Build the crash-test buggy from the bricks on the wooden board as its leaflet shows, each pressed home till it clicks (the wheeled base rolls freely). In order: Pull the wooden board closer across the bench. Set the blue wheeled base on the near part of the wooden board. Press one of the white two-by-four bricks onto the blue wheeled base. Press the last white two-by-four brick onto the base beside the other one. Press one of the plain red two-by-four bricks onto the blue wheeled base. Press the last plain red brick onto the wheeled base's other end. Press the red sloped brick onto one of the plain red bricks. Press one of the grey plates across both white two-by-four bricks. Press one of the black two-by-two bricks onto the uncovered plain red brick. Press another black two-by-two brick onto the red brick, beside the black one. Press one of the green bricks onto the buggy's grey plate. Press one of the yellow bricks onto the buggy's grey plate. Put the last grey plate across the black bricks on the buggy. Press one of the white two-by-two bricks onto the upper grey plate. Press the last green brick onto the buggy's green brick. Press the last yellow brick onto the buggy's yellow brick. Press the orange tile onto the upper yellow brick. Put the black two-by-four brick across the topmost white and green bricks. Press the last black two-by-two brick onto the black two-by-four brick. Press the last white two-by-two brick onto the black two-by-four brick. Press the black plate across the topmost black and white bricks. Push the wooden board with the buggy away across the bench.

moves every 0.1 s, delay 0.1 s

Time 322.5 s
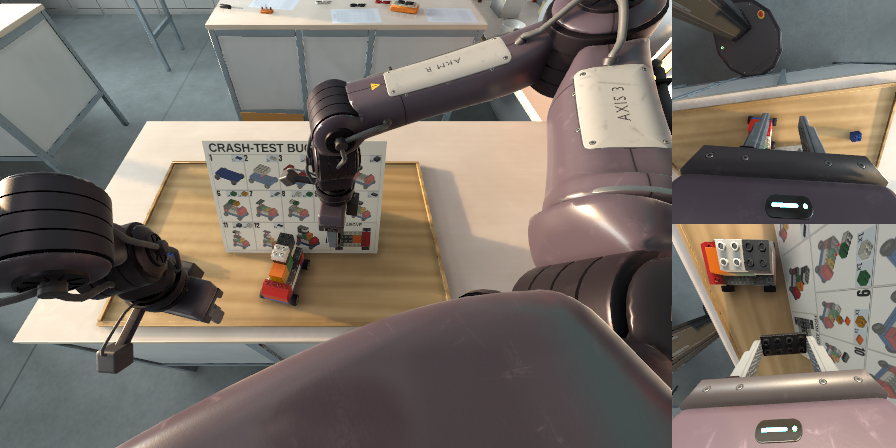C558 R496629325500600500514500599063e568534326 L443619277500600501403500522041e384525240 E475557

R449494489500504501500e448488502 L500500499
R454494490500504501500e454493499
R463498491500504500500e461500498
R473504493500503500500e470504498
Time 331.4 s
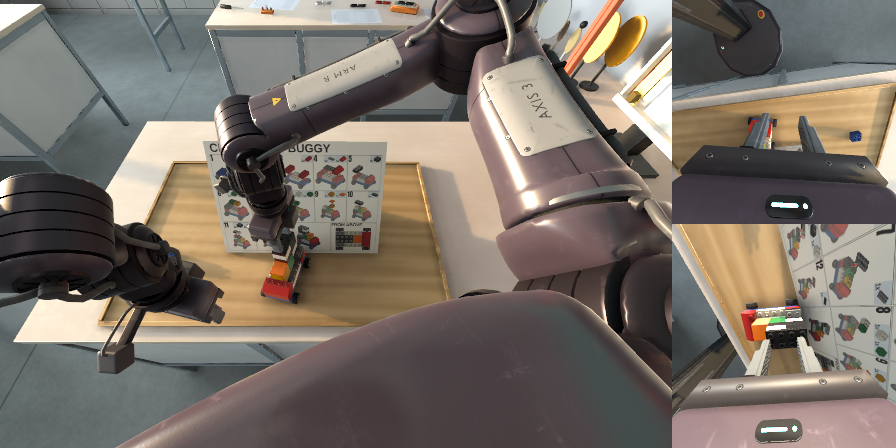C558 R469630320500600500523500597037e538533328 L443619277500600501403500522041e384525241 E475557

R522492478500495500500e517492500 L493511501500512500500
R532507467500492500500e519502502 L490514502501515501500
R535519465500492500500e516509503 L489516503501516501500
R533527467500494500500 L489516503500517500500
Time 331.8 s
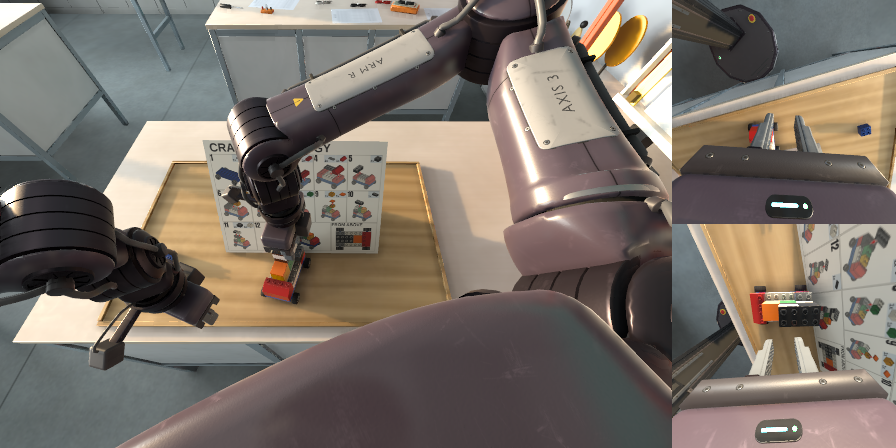C558 R478628311499600500515500599030e545531328 L440624278500600501408500539029e383527240 E475557

R531532469500494500500 L488517503500518500500
R530534470500495500500 L487517503501517500500
R529534470500496500500 L487516502501517501500
R528533470500496500500e500521502 L488516502500518501500e499504501
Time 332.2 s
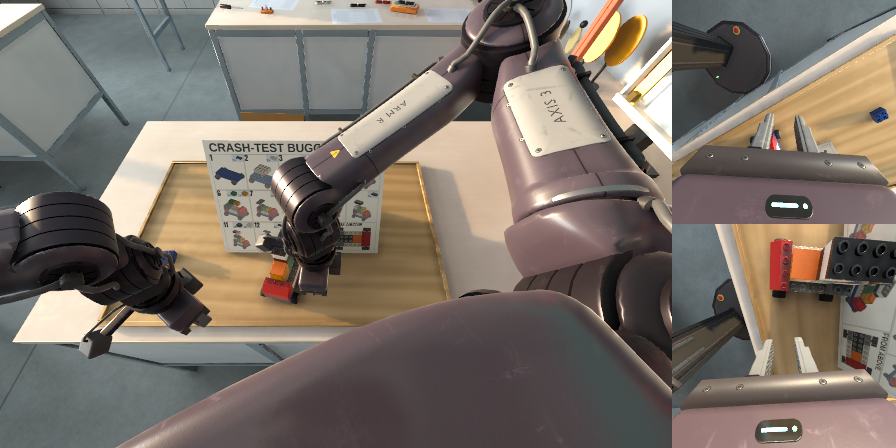C558 R492641297499600500506500600030e549538329 L434632279501600501421500562029e381531238 E475557

R525529474500497500500 L489516503500518500500
R521523480500498500500 L489516502500517500500e496510498
R514516486 L488516502500517500500e495516497
R508510491500499500500 L487516503501517501500e496515498
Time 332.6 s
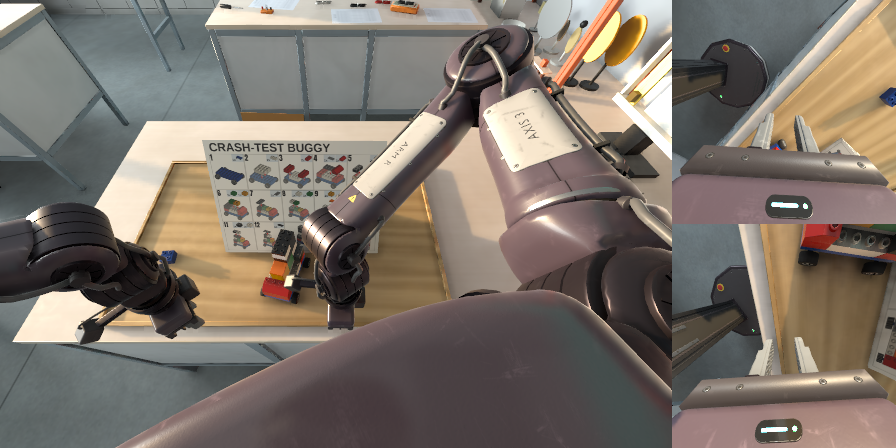C558 R503654286499600500502500600030e549547330 L428639281501600501441500581029e380534238 E475557

R504505495 L488516503501517501500e497514499
L488517502500518500500e497515498
L488517502500518500500e497514497
R501499500 L489516503501517500500e498513498
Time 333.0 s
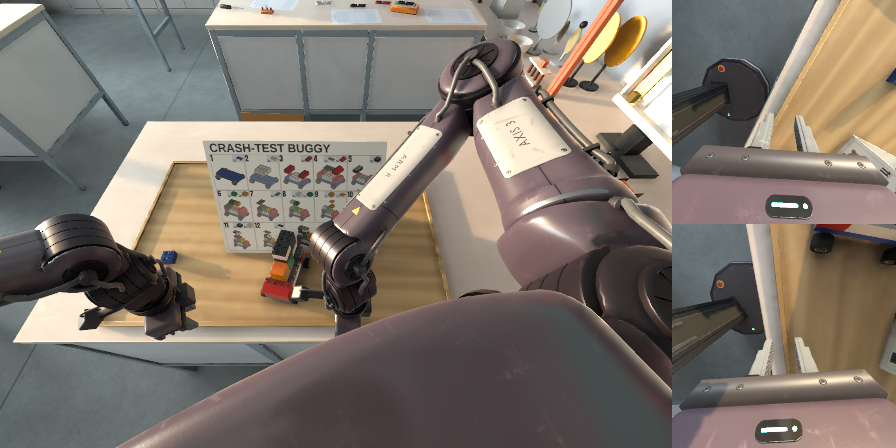C558 R505657284500600500501500600030e548550330 L423647282500600500464500593029e378540236 E475557

L489515503501516501500e498515498
L489514502501516501500
L491512501500514500500
L494509501500510500500
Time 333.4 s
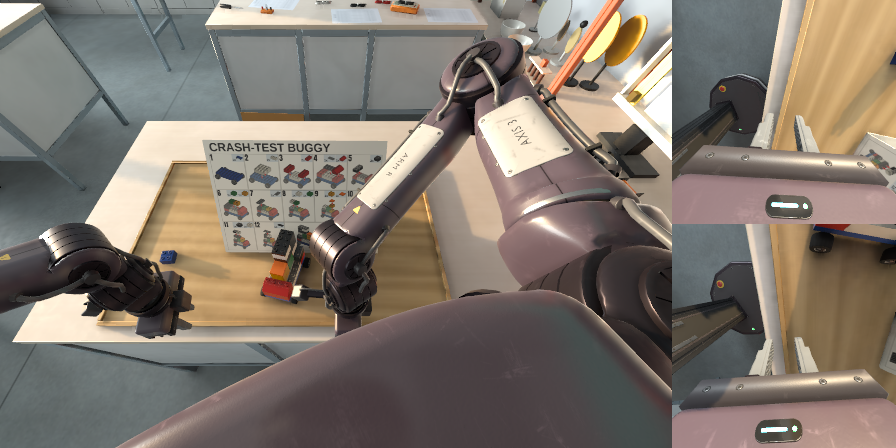C558 R505657284500600500501500600030e549550330 L417654284500600501489499599029e377546235 E475557

L496506501500507500500
L498503501500504500500e500507501
L500501500e500506501
hold
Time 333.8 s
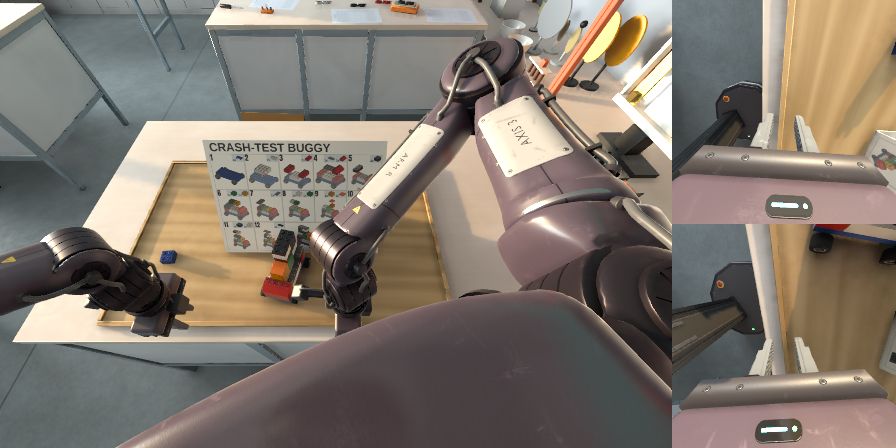C558 R505657284500600500501500600030e549550330 L415657285501600501501499600029e377548235 E475557

hold
hold
hold
R501508499 L501508499
R501516499 L501516498
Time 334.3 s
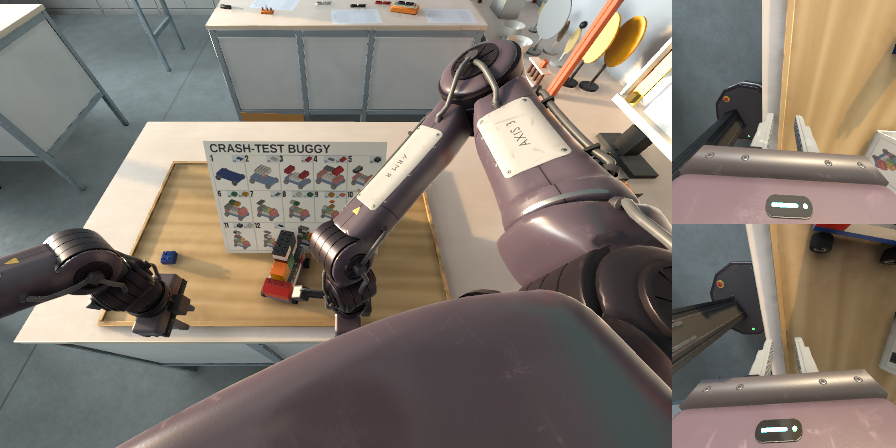C558 R505658284500600500501500600030e549550330 L415658285501600501501499600029e377548235 E475557

R501519499e503519499 L501518498
R501517499e508523498 L501517499
R502514499 L501514500
R502511500500500500470 L501510499501501501470
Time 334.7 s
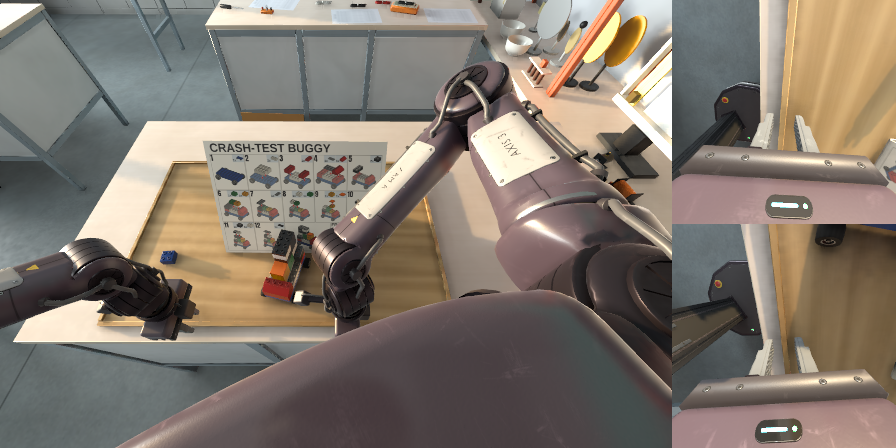C558 R505665284500600500501500600030e550558330 L415665284501600500501500600029e378552236 E475557

R501507499 L501506499
L501503499500500500500
R500500499
hold
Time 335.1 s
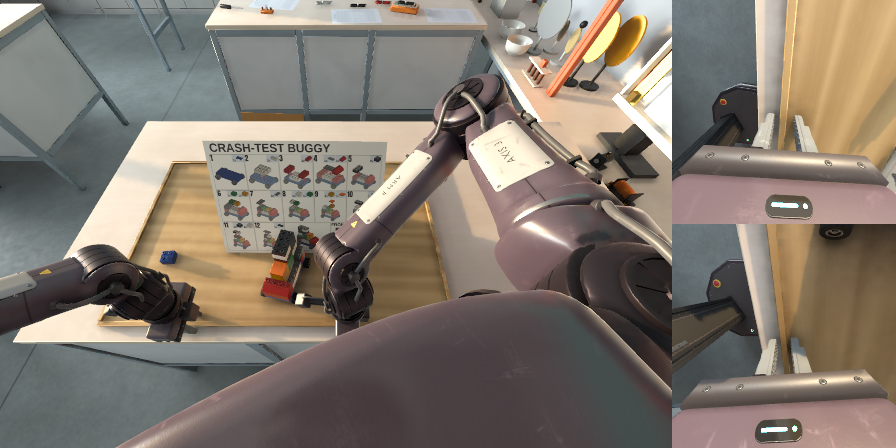C558 R505668284500600500501500600012e550560330 L415668284500600501502499600020e378554237 E475557

R500500499
hold
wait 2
R500500502 L501499504
R500500507 L501499508
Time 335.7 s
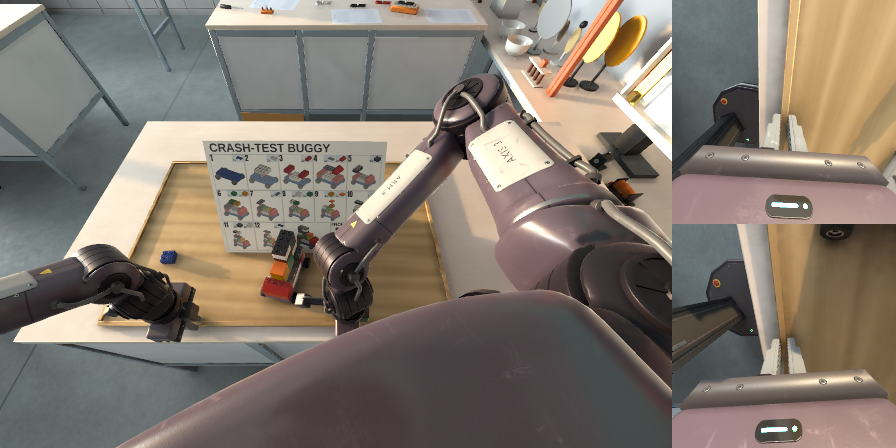C558 R505668284500600500501500600010e550560330 L415668284500600500501500600010e378554238 E475557

R500500514 L501499515
R500500521e516500499 L501499522
R501500528e522502498 L502499528
R502500531 L503498531
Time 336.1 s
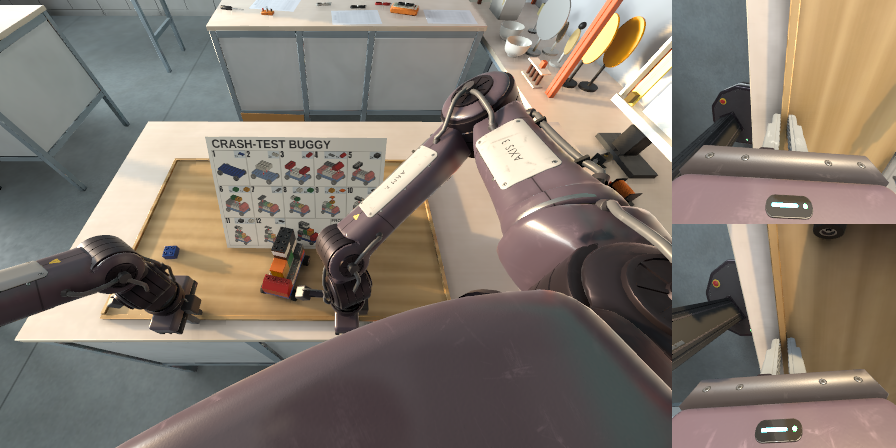C558 R505668289500600499501501600010e554560331 L415669290500600500501500600010e380555242 E475557

R501500533 L502498533
R500500534 L501498534
R500500535 L502498534
R501500535 L502498534
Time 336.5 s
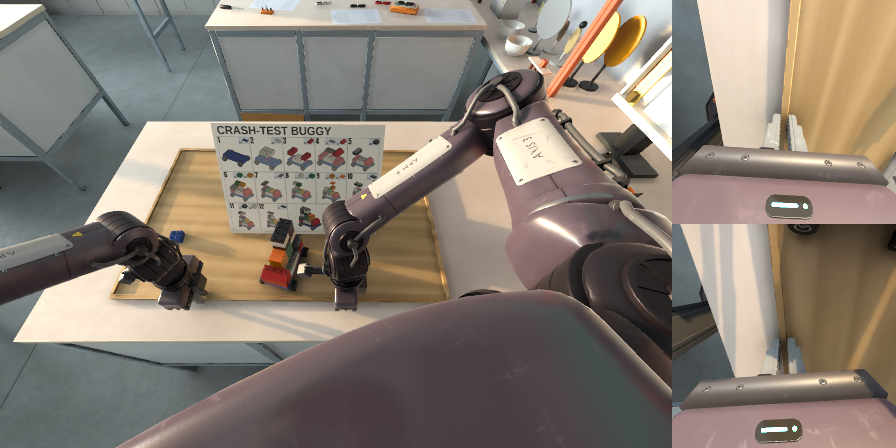C558 R505668301500600499501501600010e561558329 L415668302500600500501500600010e384556250 E475557

R501500535 L502498534
R501500535 L502498533
R501500533e500494500 L502498531
R500500530e499493501 L502497529
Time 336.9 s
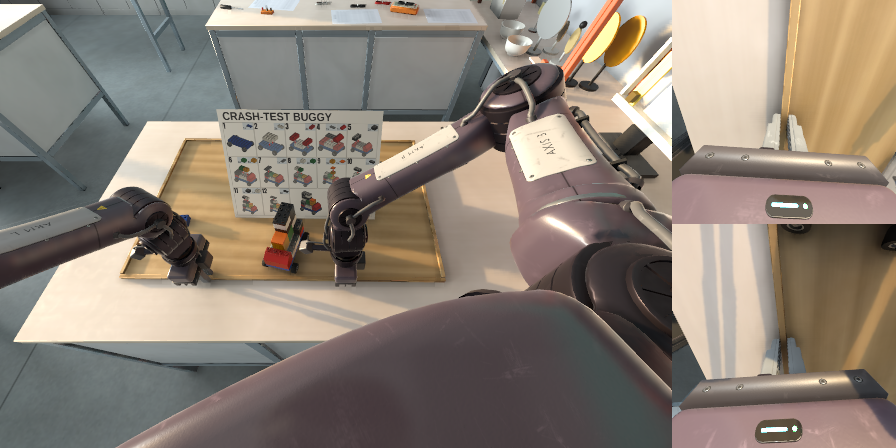C558 R505668315500600499501501600010e564556329 L415668315500600500501500600010e391558259 E475557

R500500526 L502497525
R500500523 L502497522
R501500519 L502497518
R500500516 L502497514
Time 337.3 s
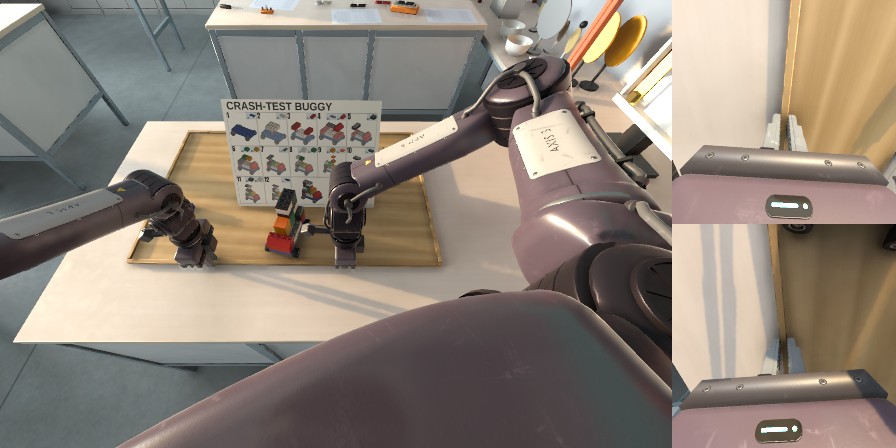C558 R505668325500600499501501600010e565554329 L415668326500600500501500600010e399559265 E475557

R500500512 L502497511
R500500509 L502497508
R500500506
hold
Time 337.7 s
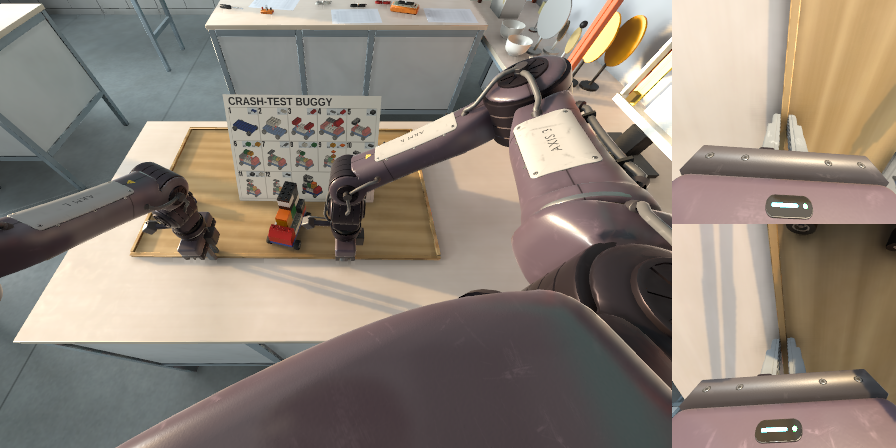C558 R505668329500600499501501600010e565554329 L415668330500600500501500600010e402560267 E475557

hold
hold
R500500503501500500520 L502497502501500500520
hold
hold
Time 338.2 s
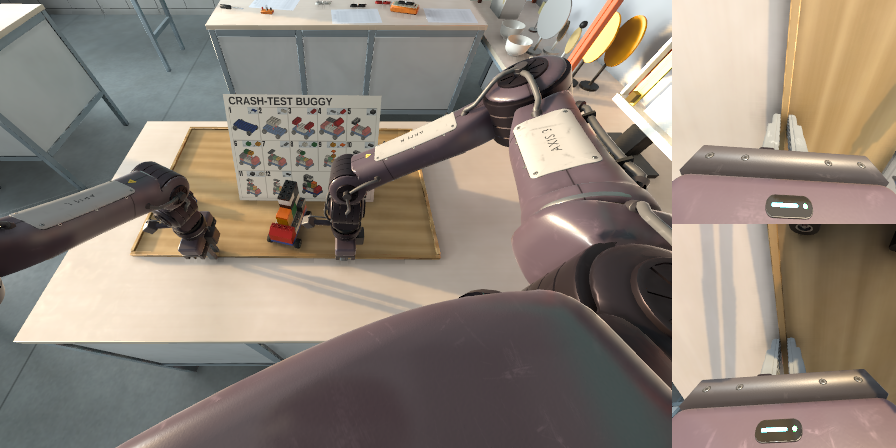C558 R505668329500600499501501600010e565554329 L415668330500600500501500600010e402560268 E475557

hold
hold
R501500499
hold
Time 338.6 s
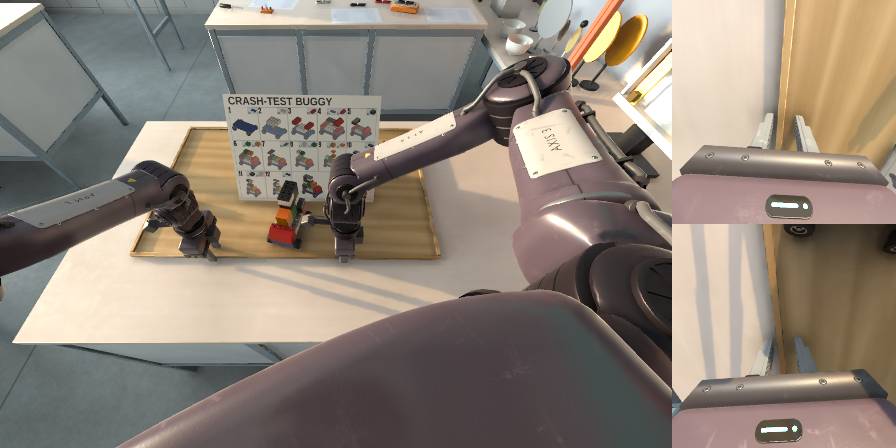C558 R505668330500600499501501600030e564554328 L416668330500600501501499600030e402560267 E475557

hold
hold
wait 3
L499499497
hold
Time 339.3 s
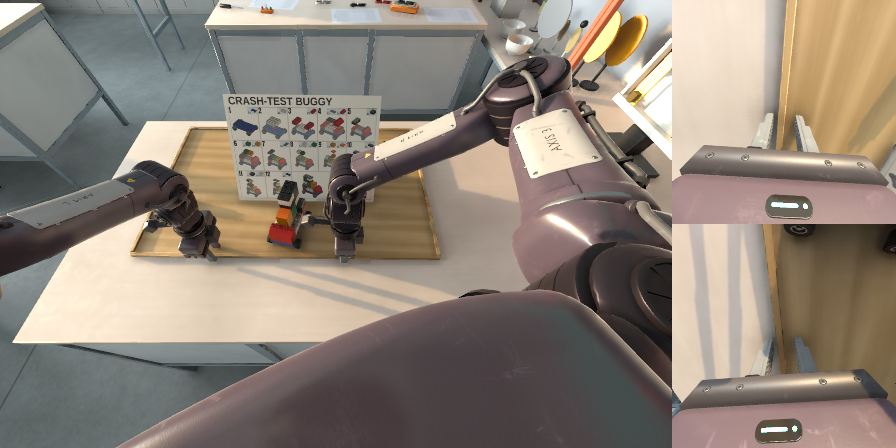C558 R505668330500600500501500600030e564554328 L416668331500600501501499600030e402560267 E475557

hold
hold
R501492498 L500490499
R501482498500500500540 L500480498500500500540
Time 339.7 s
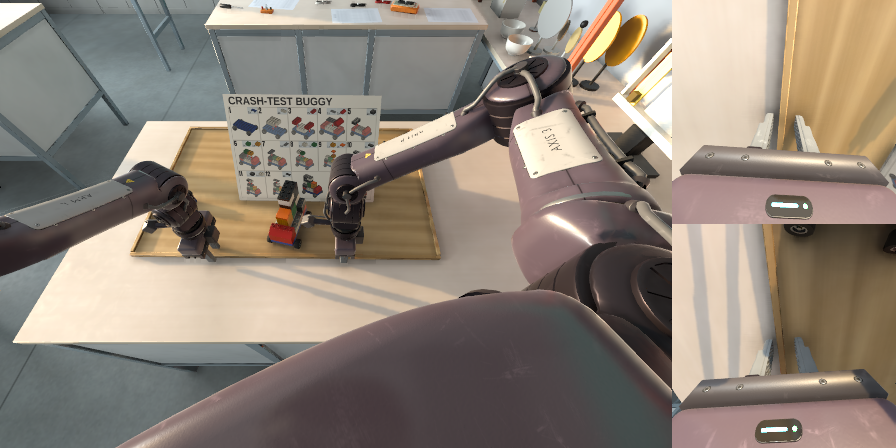C558 R505668330500600500501500600030e564554328 L415668330500600501501499600030e402560267 E475557

R502474498500500501540 L500473498500500500540
R506472496500500500540 L500473498500500500540
R509475495500500500540 L500479497500500500540
R509480494500500500540e509487497 L501487498500500500540
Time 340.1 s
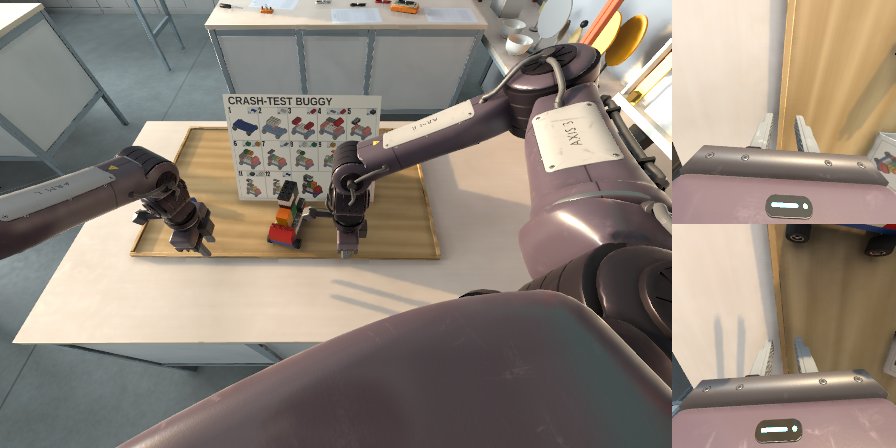C558 R506659329500600500501500600032e569549327 L415658330500600501501499600038e399554265 E475557

R508486495500500500540e507490497 L500493499500500500540
R505491496500500500540 L500498499500500500540e503500502
R503495497500500499540 L499500498500500499530e503498503
Re497499501 Le503497503
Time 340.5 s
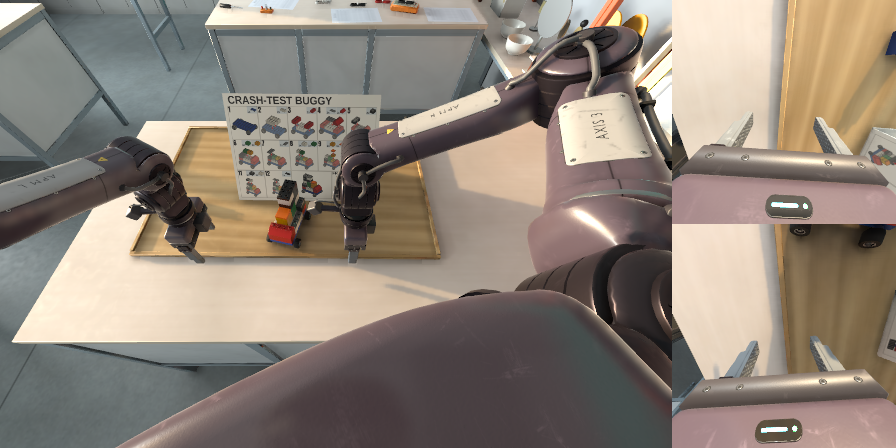C558 R510652328499600500501500600081e574544325 L415654330500600501501499600095e398551264 E475557

R500500498500500500500
hold
hold
hold
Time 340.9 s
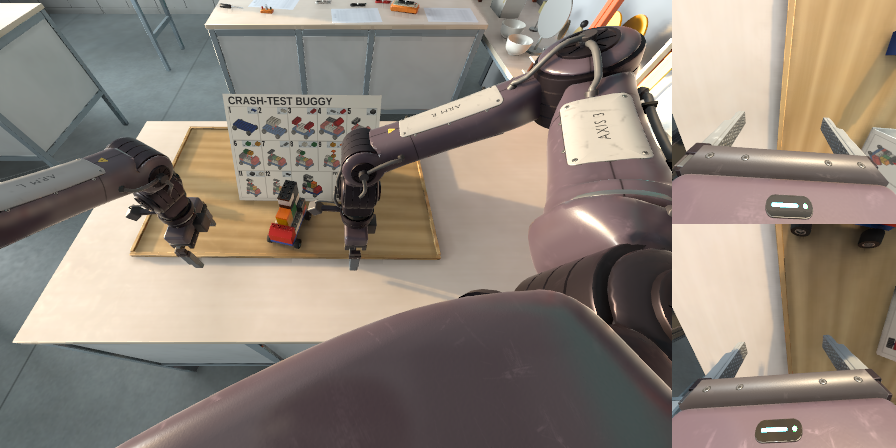C558 R510652327500600500501500600110e574545325 L415654330501600501501499600110e398551264 E475557

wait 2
R499499499
hold
R499499499
hold
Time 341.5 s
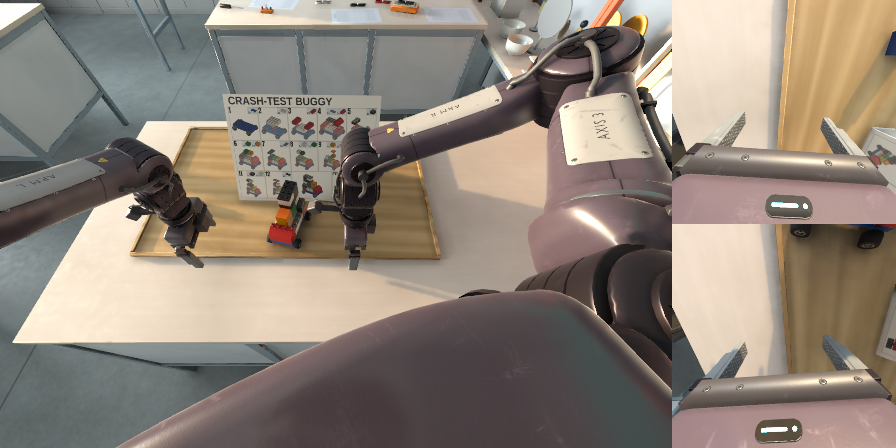C558 R510652327500600500501500600110e574545325 L415654330501600501501499600110e398551264 E475557

hold
R500500498
hold
hold
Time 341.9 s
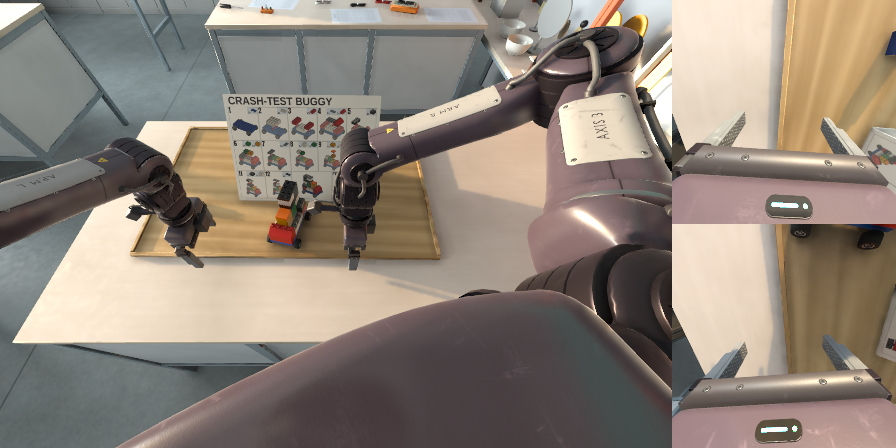C558 R510652327500600500501500600110e574545325 L415654330501600501501499600110e398551264 E475557

R500499499
hold
hold
hold
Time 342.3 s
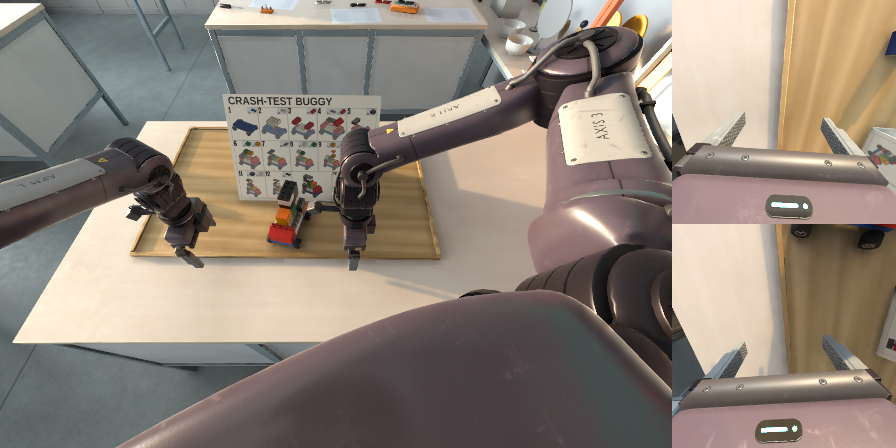C558 R510652327500600500501500600110e574545325 L415654330501600501501499600110e398551264 E475557

done
